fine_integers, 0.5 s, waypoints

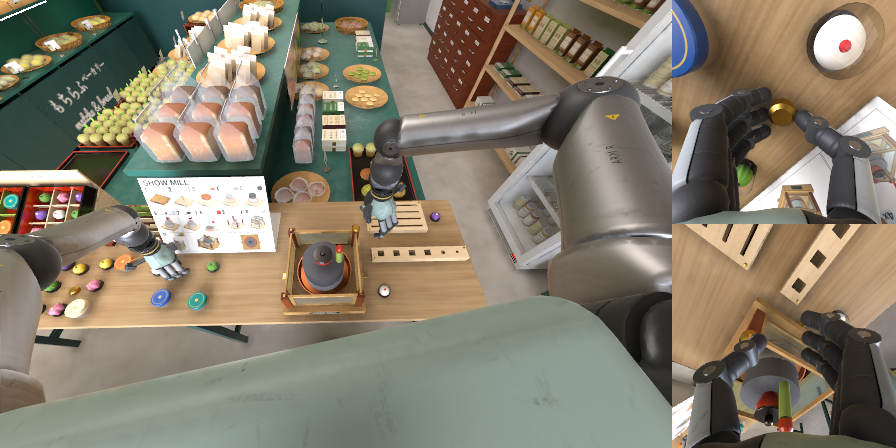R 486 -212 208, -2 -3 -100, -86 -51 3, 37, tips 0 -28 145, 23 26 146, 0 27 147, -23 26 147. L 556 500 17, -4 -1 -100, 94 34 -4, 26, tips 0 21 143, 23 -21 145, 0 -23 146, -23 -21 146. Base. Camera 126 -13 806, 54 -11 -83, -19 -98 0
48593,-21179,20762,26959,-15334,3,3663,0,-2765,14514,2303,2574,14648,0,2668,14660,-2303,2600,14661,55646,49987,1707,-17859,-25547,486,2604,0,2058,14320,2303,-2147,14542,0,-2315,14575,-2303,-2096,14578,0,0,0

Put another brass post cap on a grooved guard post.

48617,-21158,20749,26979,-15304,13,3650,0,-2770,14483,2303,2565,14648,0,2632,14653,-2303,2583,14664,54866,48550,4788,-17833,-25518,546,956,0,1509,14267,2303,-1748,14539,0,-1784,14541,-2303,-1749,14574,6,-3,0
